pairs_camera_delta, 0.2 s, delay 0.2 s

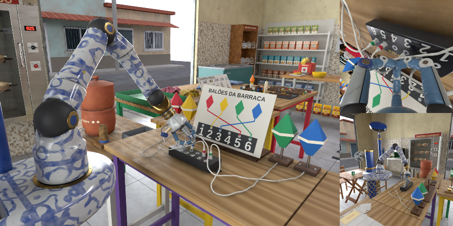R 99 128 1021, 63 77 10, -20 4 98, 2, tips 0 -10 133, 6 3 130, -8 6 133. Base. Camera 1278, 1 -96 -27

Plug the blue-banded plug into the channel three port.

position x=-6 y=+4 z=+2 rotation rx=+0.3 ry=-0.9 rz=+2.3 grip=-2 thumb thumb_x=+0 thumb_y=+4 thumb_z=-2 index index_x=-2 index_y=-1 index_z=-1 middle middle_x=+6 middle_y=-5 middle_z=-5
